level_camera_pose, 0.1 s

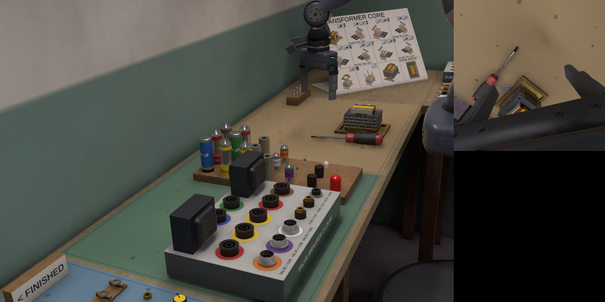R 239 398 1426, 0 100 0, -53 0 85, 110. Base. Camera 1329, -2 37 93, 100 7 0
R560600607500600500447500585110 B500500500

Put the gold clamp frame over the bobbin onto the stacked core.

R544598603499600500467500594110
